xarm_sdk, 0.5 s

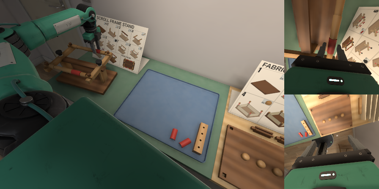R 462 -319 388, 0 0 -100, 0 -100 0, 110. L 516 702 173, -2 3 -100, 95 30 -1, 37. Base. Head 37 53. Camera 114 46 650, 48 36 -80, 60 -80 0
right.set_servo_cartesian([461.8, -318.8, 387.9, 180.0, 0.1, 0.0])
right.set_gripper_position(850)
left.set_servo_cartesian([516.3, 702.4, 173.3, -179.5, -1.9, 107.3])
left.set_gripper_position(287)
base.move(0.0, 0.0, 0.0)
head.move(36.6, 52.8)

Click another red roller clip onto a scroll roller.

right.set_servo_cartesian([461.9, -318.6, 387.7, 180.0, 0.1, 0.0])
left.set_servo_cartesian([506.6, 649.9, 222.1, -179.6, -1.8, 117.2])
left.set_gripper_position(318)
base.move(0.1, 0.1, 0.0)
head.move(36.5, 52.8)
